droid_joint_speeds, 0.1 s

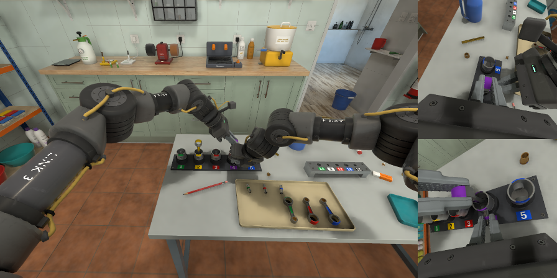R joints 95 19 -107 92 -48 -16 -22, 647 -59 869, 46 31 -83, 10 -95 -29, 11. L joints 97 2 -113 51 -36 38 75, 689 -52 933, 6 -64 -77, -100 -8 0, 14. Torso joints 662. Base. Camera 134 7 1371, 79 7 -61, 8 -100 0

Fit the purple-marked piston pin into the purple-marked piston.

[0.03, 0.06, 0.03, 0.23, -0.08, -0.10, 0.13, 0.94, 0.03, 0.05, 0.05, 0.15, -0.02, -0.10, 0.03, 0.92, 0.000, 0.000, 0.000, 0.00]
